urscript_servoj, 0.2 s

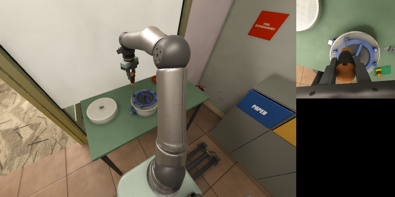R joints 33 27 32 83 -15 74 -22, 576 -98 296, 0 -1 -100, 39 -92 0, 31. Torso joints 511. Base. Camera 1 110 723, 59 -34 -73, -50 -86 0
servoj([0.5698, 0.4741, 0.5598, 1.4548, -0.2606, 1.2858, -0.3917])
rq_move(183)
set_torso([0.511])
set_base([0.000, 0.000, 0.0000])

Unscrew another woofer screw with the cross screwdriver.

servoj([0.6376, 0.4991, 0.6596, 1.4573, -0.3138, 1.2889, -0.8876])
rq_move(206)
